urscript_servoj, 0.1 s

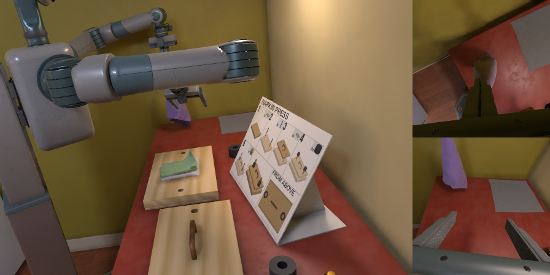R joints 90 37 -103 136 -149 54 -108, 546 16 217, 52 59 -62, 75 -66 0, 109. L joints 104 51 -91 92 98 -99 84, 633 357 316, 2 1 -100, 67 -74 1, 2. Torso joints 747. Base. Camera -67 -1121 565, 47 81 -36, 83 -54 -14
servoj([1.5761, 0.6381, -1.8013, 2.3708, -2.5943, 0.9465, -1.8865]) # right
rq_move(39) # right
servoj([1.8154, 0.8899, -1.5796, 1.6103, 1.7156, -1.7349, 1.4648]) # left
rq_move(251) # left
set_torso([0.747])
set_base([0.000, 0.000, 0.0000])

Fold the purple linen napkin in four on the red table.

servoj([1.5721, 0.6380, -1.8027, 2.3696, -2.5992, 0.9459, -1.8864]) # right
servoj([1.8589, 0.8383, -1.5748, 1.5757, 1.7678, -1.7720, 1.5352]) # left
rq_move(255) # left
set_torso([0.749])
set_base([0.000, 0.000, 0.0004])
